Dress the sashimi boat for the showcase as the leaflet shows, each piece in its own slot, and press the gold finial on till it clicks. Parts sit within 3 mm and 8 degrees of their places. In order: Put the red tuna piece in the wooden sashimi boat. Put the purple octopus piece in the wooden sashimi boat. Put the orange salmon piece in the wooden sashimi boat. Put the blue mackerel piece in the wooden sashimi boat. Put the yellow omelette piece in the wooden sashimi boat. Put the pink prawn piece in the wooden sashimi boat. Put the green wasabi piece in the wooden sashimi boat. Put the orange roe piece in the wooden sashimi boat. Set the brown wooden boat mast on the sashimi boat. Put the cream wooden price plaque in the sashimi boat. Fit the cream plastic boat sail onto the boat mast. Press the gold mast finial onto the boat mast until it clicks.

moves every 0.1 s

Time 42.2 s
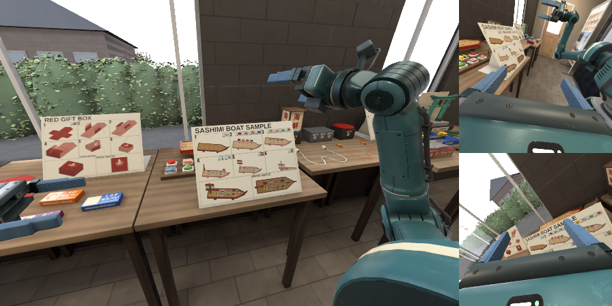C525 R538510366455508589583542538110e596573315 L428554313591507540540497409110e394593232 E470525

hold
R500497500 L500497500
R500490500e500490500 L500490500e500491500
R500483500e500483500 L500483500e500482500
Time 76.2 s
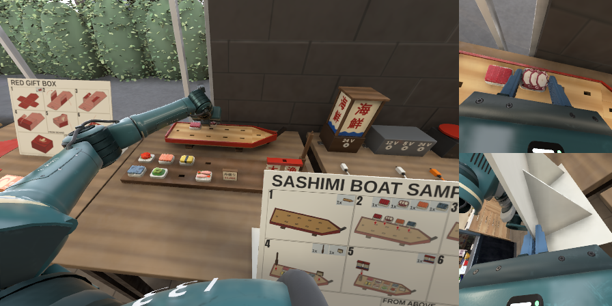C540 R609579271411544484509550586003e632521218 L479596418507571570599501490054e426559324 E520540

L500505499
L500506500
L500505500500500499500
L500505500
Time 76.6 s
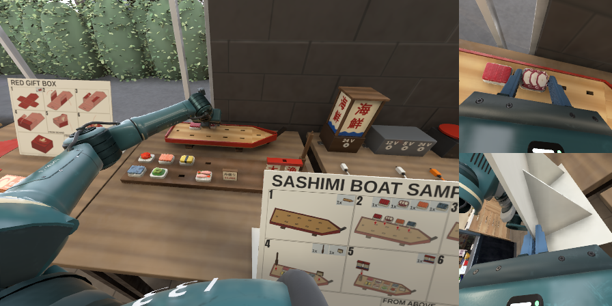C540 R609579271411544484509550586003e632521218 L479598417507571570599500490054e425560324 E520540

L500505500
L500505500
L500505500
L500505500
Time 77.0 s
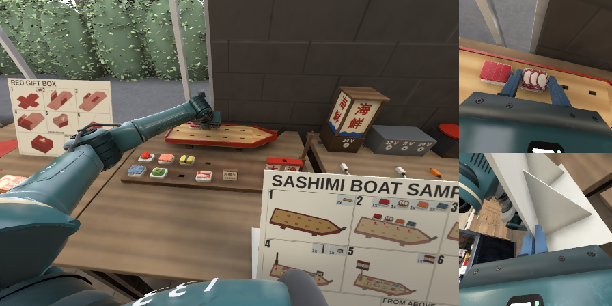C540 R609579271411544484509550586003e632521218 L479601418507571570599500490054e426561324 E520540

L500504500
L500503500
hold
hold
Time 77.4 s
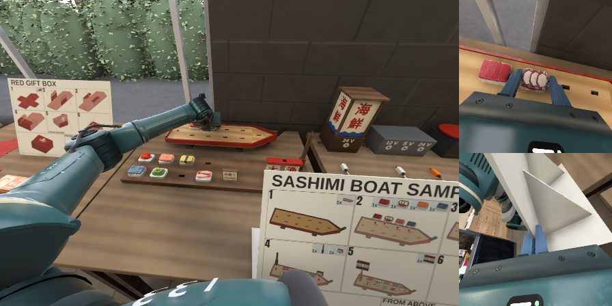C540 R609579271411544484509550586003e632521218 L479602418507571570599500490054e426561324 E520540

L500500500500500500510
L500500500500500500506
hold
hold
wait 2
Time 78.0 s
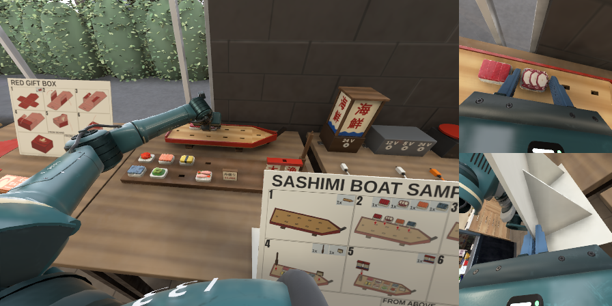C540 R609579271411544484509550586003e632521218 L479602418507571570599500490060e426561324 E520540

L500491500
L500481499
L498472498
L495468495500500500507e492485501
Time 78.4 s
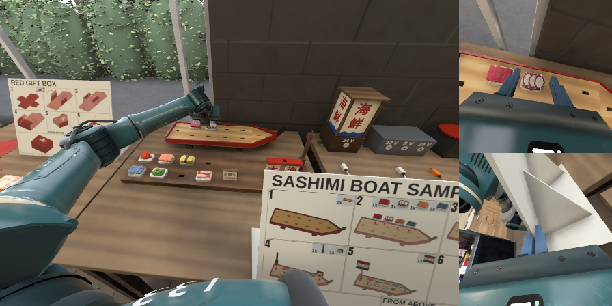C540 R609579271411544484509550586003e632521218 L479593417507571570599500490060e425559324 E520540

L486475485e479487495
L477488474500499500500
L470500467
L467505463
